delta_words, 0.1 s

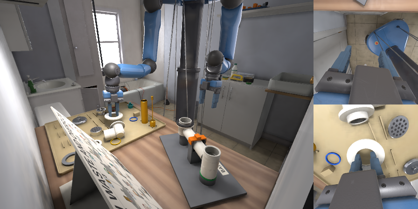R -229 348 699, -6 100 -7, -91 -9 -41, 24. L 261 298 710, -6 99 -10, -54 5 84, 70. Base. Camera 1268, 0 39 92, 100 1 0

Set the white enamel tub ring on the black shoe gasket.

R right 29 up 37 near 21 tipnear 1 cw 2 open 1 L right 0 B500500500
